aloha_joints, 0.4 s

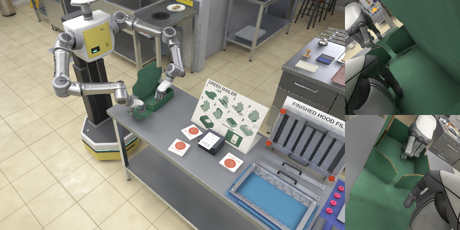R joints 63 51 -68 94 95 -52 -31, 657 -139 34, -1 -2 -100, 19 98 -2, 36, tips 13 12 124, 16 82 123, 7 47 80, -11 43 71. L joints 65 47 -83 72 -51 45 106, 636 97 5, 0 -7 -100, -5 100 -7, 20, tips 16 -26 120, 17 -77 124, 7 -47 80, -11 -43 71. Torso joints 747. Base. Camera 1723 -945 1245, -50 54 -68, 73 68 -1
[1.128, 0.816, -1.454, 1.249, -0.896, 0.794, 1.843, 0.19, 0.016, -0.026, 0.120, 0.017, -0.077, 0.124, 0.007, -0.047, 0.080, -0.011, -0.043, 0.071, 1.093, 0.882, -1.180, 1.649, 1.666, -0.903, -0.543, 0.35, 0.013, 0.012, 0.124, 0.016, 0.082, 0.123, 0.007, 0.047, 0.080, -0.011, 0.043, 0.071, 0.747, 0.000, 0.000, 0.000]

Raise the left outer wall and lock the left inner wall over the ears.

[1.092, 0.799, -1.442, 1.218, -0.883, 0.793, 1.794, 0.32, 0.014, -0.013, 0.126, 0.017, -0.078, 0.124, 0.007, -0.047, 0.081, -0.011, -0.043, 0.071, 1.202, 0.825, -1.251, 1.656, 1.614, -0.969, -0.394, 0.18, 0.016, 0.030, 0.120, 0.016, 0.082, 0.123, 0.007, 0.047, 0.080, -0.011, 0.044, 0.072, 0.744, 0.000, 0.000, 0.000]
